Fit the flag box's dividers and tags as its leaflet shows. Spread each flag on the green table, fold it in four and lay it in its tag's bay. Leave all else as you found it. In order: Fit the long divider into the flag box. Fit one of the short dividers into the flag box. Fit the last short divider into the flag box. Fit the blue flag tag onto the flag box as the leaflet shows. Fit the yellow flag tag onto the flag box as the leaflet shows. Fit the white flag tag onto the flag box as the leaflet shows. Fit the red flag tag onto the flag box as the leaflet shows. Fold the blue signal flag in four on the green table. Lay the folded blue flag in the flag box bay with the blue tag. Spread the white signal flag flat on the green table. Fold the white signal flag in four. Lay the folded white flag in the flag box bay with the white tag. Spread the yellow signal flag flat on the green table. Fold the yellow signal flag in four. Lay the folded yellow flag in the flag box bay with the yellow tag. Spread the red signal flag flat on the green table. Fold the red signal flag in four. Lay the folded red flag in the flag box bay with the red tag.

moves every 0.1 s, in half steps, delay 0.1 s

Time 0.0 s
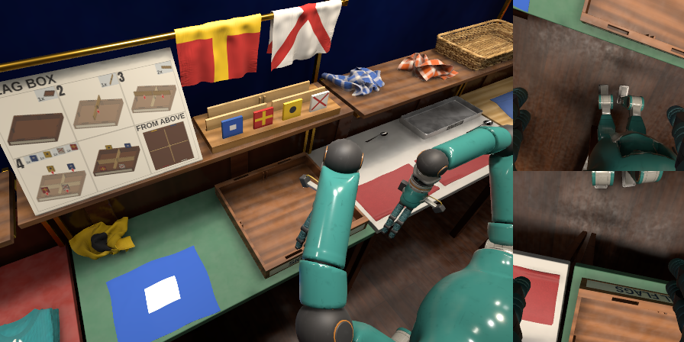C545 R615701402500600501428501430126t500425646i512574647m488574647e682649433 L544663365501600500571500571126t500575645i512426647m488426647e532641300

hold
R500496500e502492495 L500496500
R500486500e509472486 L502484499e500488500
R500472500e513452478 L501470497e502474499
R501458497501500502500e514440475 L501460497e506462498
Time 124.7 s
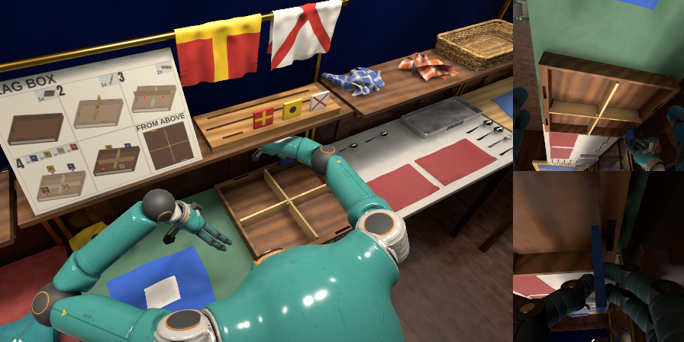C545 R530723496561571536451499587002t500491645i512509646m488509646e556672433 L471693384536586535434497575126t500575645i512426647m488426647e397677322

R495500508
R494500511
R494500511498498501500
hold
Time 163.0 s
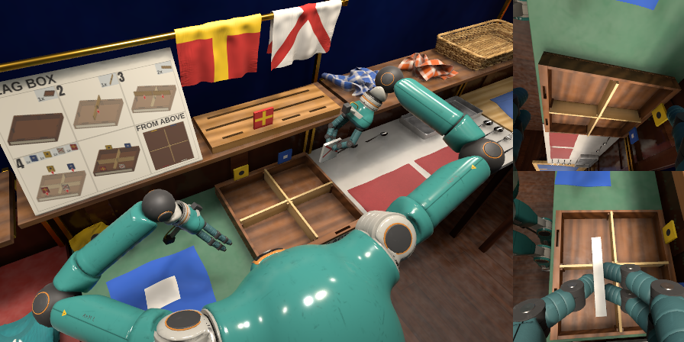C545 R563668438450584479451493587002t500491644i512509646m488509646e641635397 L471693384536586535434497575126t500575645i512426647m488426647e397677322

R516578485497500499500
R514578486
R514578486
R516576485499500498500e514522482
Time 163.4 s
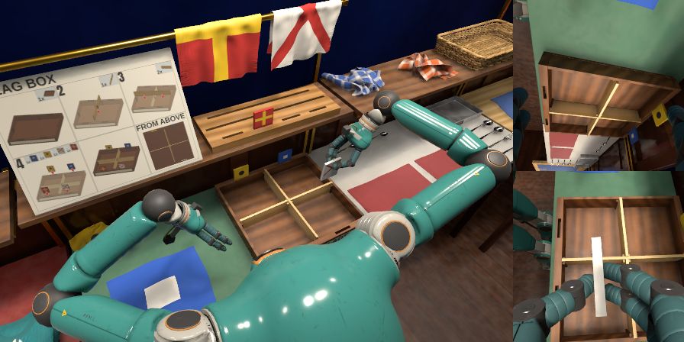C545 R566683436450584478451494587002t500491644i512509646m488509646e645639393 L471693384536586535434497575126t500575645i512426647m488426647e397677322

R519574482497500499500e514522482
R525570475e516522475
R532564471e520522464
R536566465499500498500e521526460
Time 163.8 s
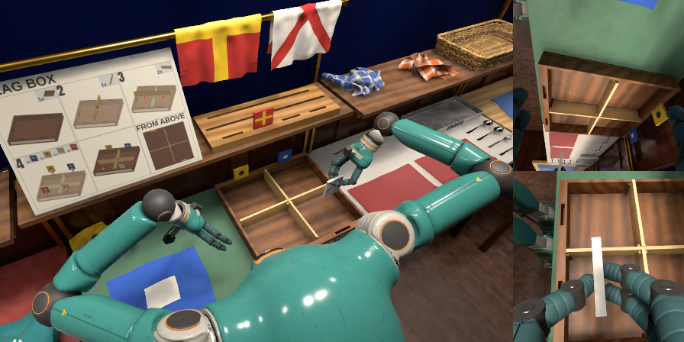C545 R571699430451584476451495587002t500491644i512509646m488509646e649644387 L471693384536587535434497575126t500575645i512426647m488426647e397677322

R536560465499500498500
R538562464e513508463
R536560465e512492463
R530558467499500498500e508480471
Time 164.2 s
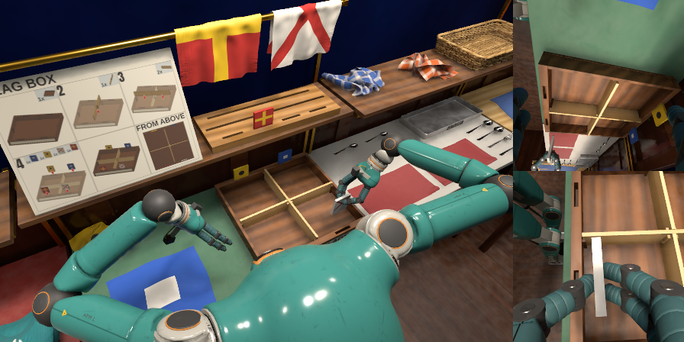C545 R579712423451584476451496587002t500491644i512509646m488509646e652646379 L471693384536586535434497575126t500575645i512426647m488426647e397677322

R525552471e504476481
R519544478e502484489
R513532484e500488494
R507518491e499492498
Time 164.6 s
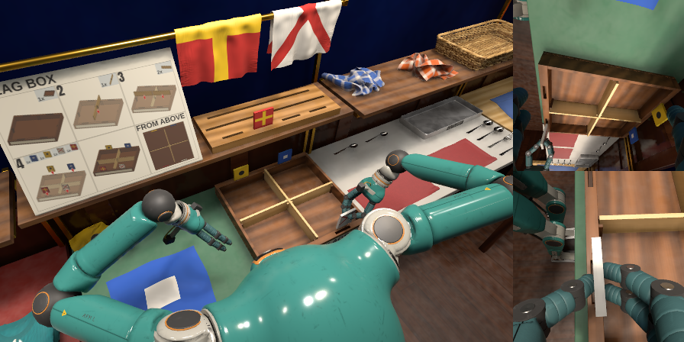C545 R583721417451584476451497587002t500491644i512509646m488509646e652642376 L471693384536586535434497575126t500575645i512426647m488426647e397677322

hold
hold
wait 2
R500502500500502500500
R498504501
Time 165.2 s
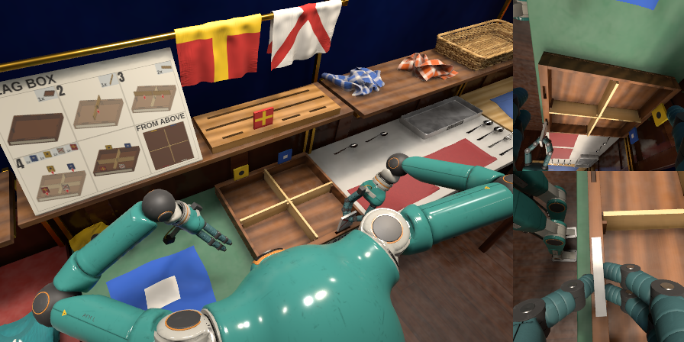C545 R583722417451584476451497587002t500491644i512509646m488509646e652642376 L471693384536586535434497575126t500575645i512426647m488426647e397677322

R497506499
R497506499497502499500
R499506498
R500508500500502500500e496492506
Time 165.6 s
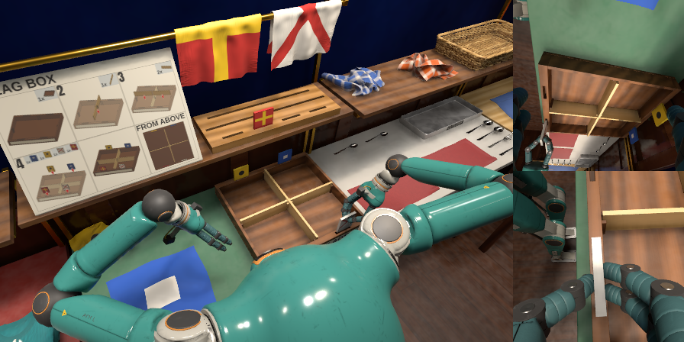C545 R583723417451584475452498588002t500491644i512509646m488509646e652642377 L471693384536586535434497575126t500575645i512426647m488426647e397677322

R500510500e495488508
R500508500e495490508
R500508500
R500510500
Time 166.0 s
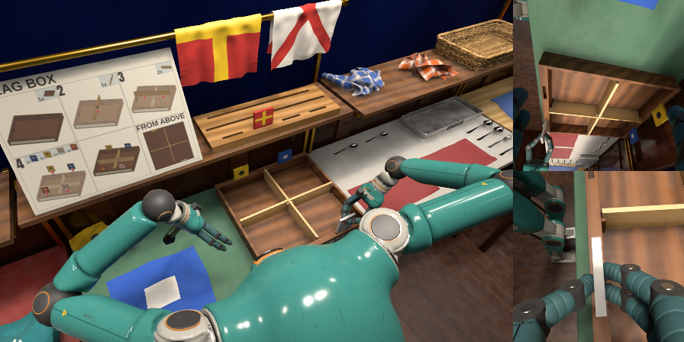C545 R583725417451584476452498588002t500491644i512509646m488510646e651640379 L471693384536586535434497575126t500575645i512426647m488426647e397677323

R501508502
R500510500
R500510500
R500510500
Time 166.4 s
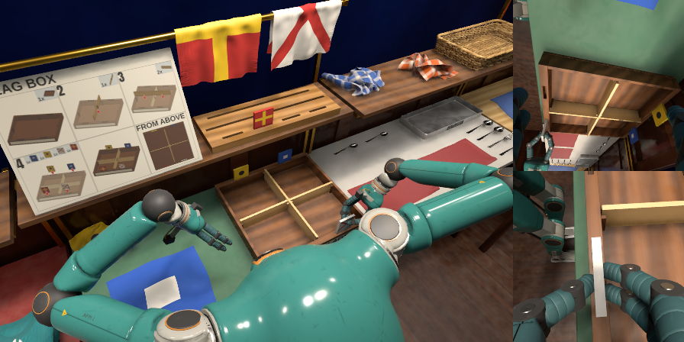C545 R583727416451584476452498588002t500491644i512509646m488509646e651640380 L471693383536586535434497575126t500575645i512426647m488426647e397677323

R501508502
R500508500
R500510500t500524486i500478489m500478489
R502510499
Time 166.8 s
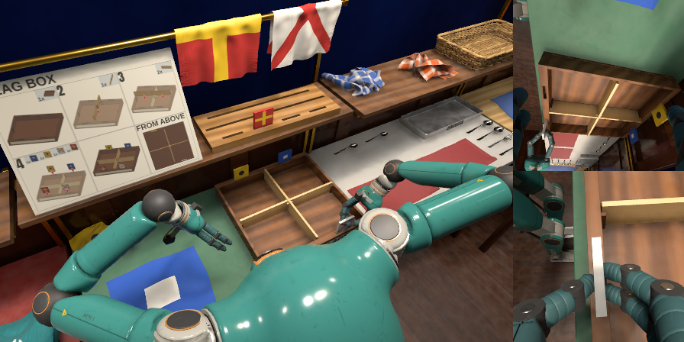C545 R583729417451584476452497588002t500491644i512509646m488509646e650640381 L471693384536586535434497575126t500575645i512426647m488426647e397677323

R503508501e497492508
R502510499e494490511
R500500500e501504497
hold
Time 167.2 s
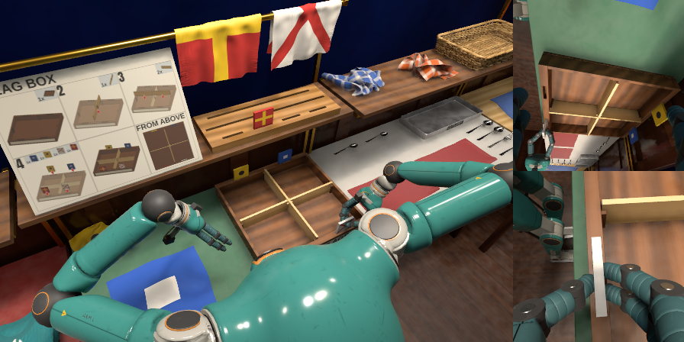C545 R583730417451584476452497588002t500491644i512509646m488509646e650639382 L471693383536586535434497575126t500575645i512426647m488426647e397677322

hold
hold
hold
hold
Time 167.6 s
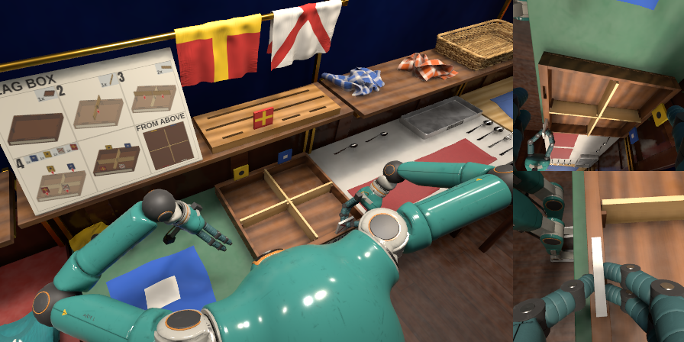C545 R583729417451584476452497588003t500490645i512510647m488510647e650639381 L471693383536586535434497575126t500575645i512426647m488426647e397677323

Rt500516492i500485494m500485494
Rt500504499i500496499m500496499
Rt500499500i500501500m500501500
Rt500498500i500502500m500502500
Rt500497499i500503499m500503499
Rt500495500i500505500m500505500
Rt500489500i500510500m500510500
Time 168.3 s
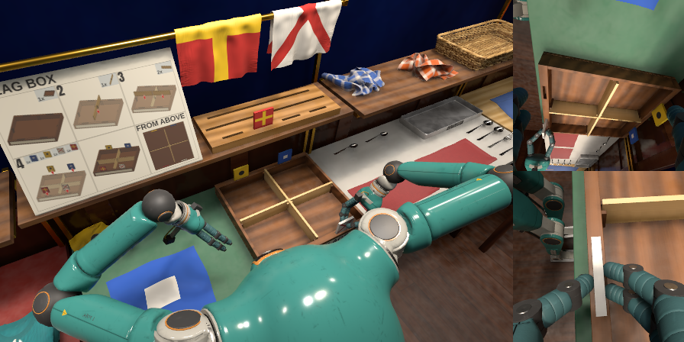C545 R583730417451584476452497588010t500486645i512513646m488513646e650639381 L471693384536586535434497575126t500575645i512426647m488426647e397677323

hold
Rt500494500
hold
hold
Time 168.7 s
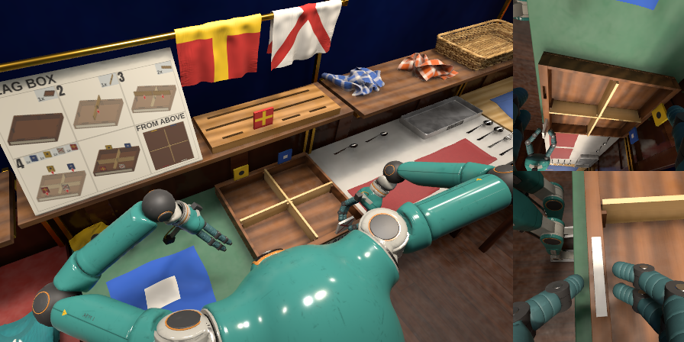C545 R583730417451584476452497588028t500477645i512522647m488522647e650639381 L471693384536586535434497575126t500575645i512426647m488426647e397677323

hold
R505480502t500498500i500502500m500502500
R508458505
R507440508
R500432511
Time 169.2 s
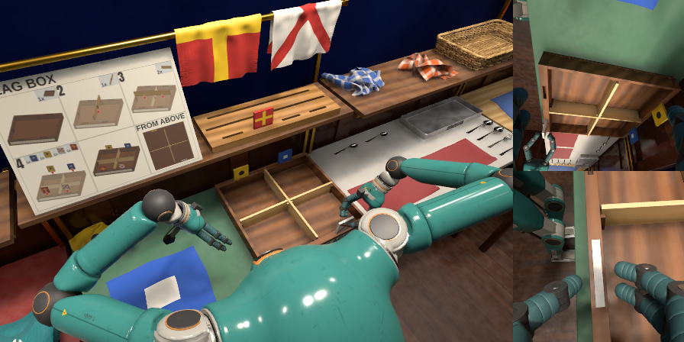C545 R584722418451584476452497588031t500475645i512523647m488524647e651639377 L471693384536586535434497575126t500575645i512426647m488426647e397677323

R481430516498500501500
R462432523497500499500
R450434526497500499500
R446436527
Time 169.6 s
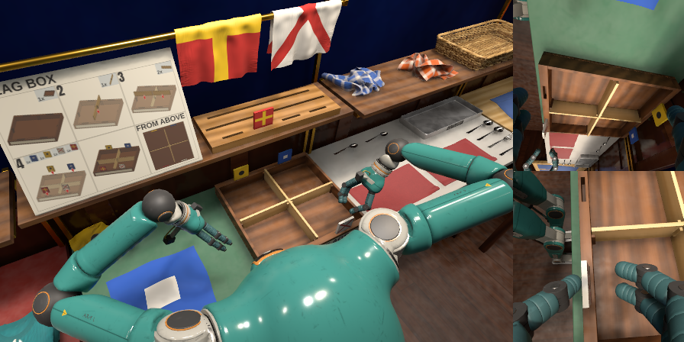C545 R577707422452584475453499588032t500475645i512524647m488524647e650638380 L471693384536586535434497575126t500575645i512426647m488426647e397677323

R446436527498500501500
R445434525
R448432522
R453430518
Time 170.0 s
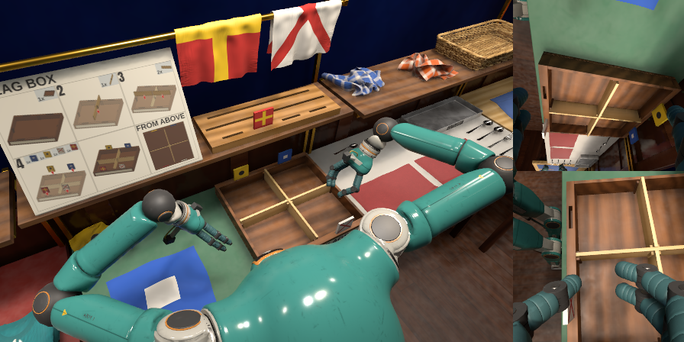C545 R565691428452584475453499588032t500475645i512524647m488524647e646636389 L471693384536587535434497575126t500575645i512426647m488426647e397677323

R457426510501500502500
R460422507503500503500
R460422507503500503500
R460422507503500503500
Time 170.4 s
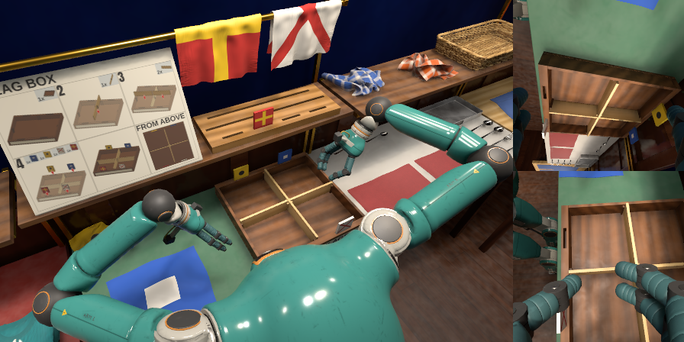C545 R557676430451584477453497588032t500475645i512524647m488524647e642634395 L471693383536586535434497575126t500575645i512426647m488426647e397677323

R460422507503498503500
R460422507503498503500
R458424508503500503500
R458424508503500503500
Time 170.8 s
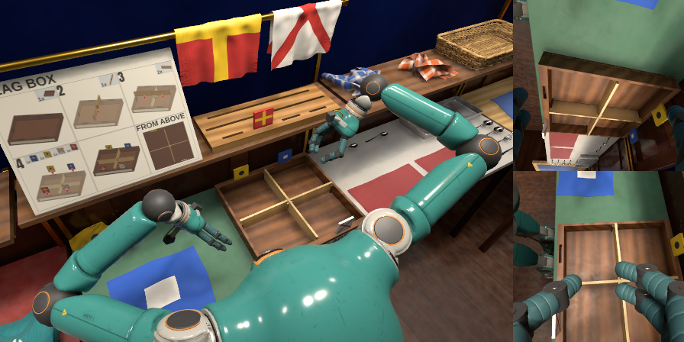C545 R548660432450584479453494588032t500475645i512524647m488524647e636631402 L471693384536587535434497575126t500575645i512426647m488426647e397677323

R455428511e457470534
R452430514
R450428515500500500500
R449432518497500499500
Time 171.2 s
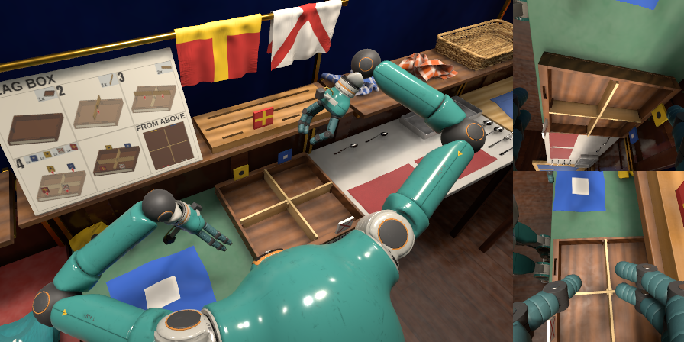C545 R538644435449584479452493588032t500475645i512524647m488524647e626624410 L471693383536587535434497575126t500575645i512426647m488426647e397677323

R448432520
R448438522497500499500
R448458537497500499500
R446480553495502498500
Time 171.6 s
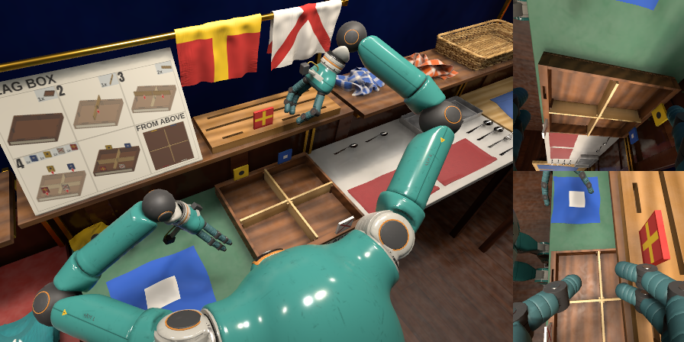C545 R527631440450584478452495588032t500475645i512524647m488524647e611617417 L471693383536587535434497575126t500575645i512426647m488426647e397677323

R450496558494502496500
R454504552495502498500e433488522
R463510538497500499500
R473514523
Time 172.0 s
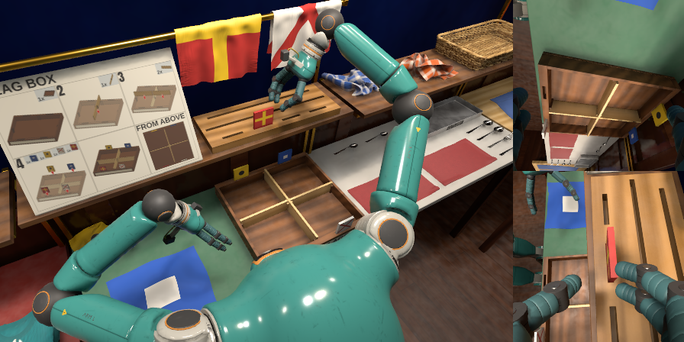C545 R516632451452584474453500588032t500475645i512524647m488524647e597615422 L471693384536586535434497575126t500575645i512426647m488426647e397677323

R485512512
R495504504
hold
hold
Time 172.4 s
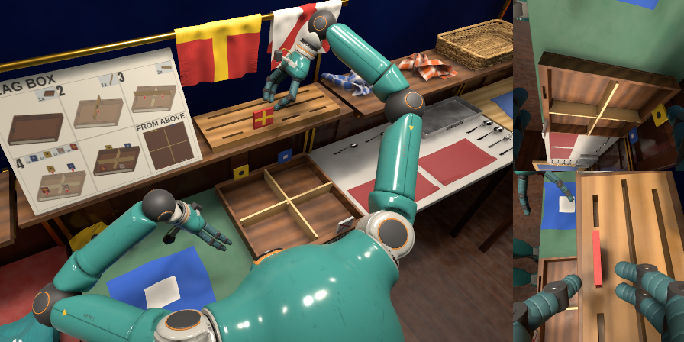C545 R515633452452584474453500588032t500475645i512524647m488524647e595616423 L471693384536586535434497575126t500575645i512426647m488426647e397677322

R494512496t500503500i500497500m500497500
R488524492t500504499i500496499m500496499
R486528491t500502500i500498500m500498500
R486526492t500504499i500496499m500496499
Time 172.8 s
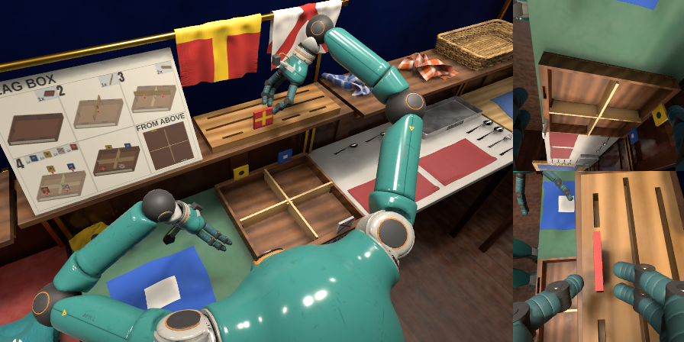C545 R513637451452584474453500588026t500478645i512521646m488521646e596617424 L471693384536586535434497575126t500575645i512426647m488426647e397677322

R486526492t500509497i500492498m500492498
R486524492t500501500i500499500m500498500
R490516495t500496502i500503501m500503501
hold
